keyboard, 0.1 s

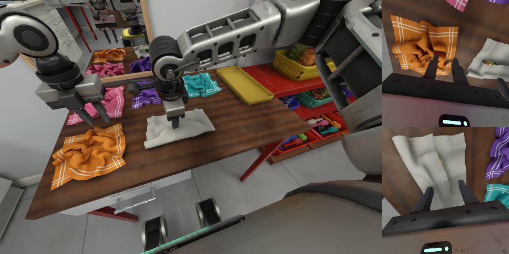R -61 306 301, -8 97 23, -30 -24 92, 59. L -270 272 256, 0 100 0, 95 0 32, 31. Base. Head -17 50. Camera 1099, 0 77 64, 100 0 0

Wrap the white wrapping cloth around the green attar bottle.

R> d3 r4 s5 k3 l1
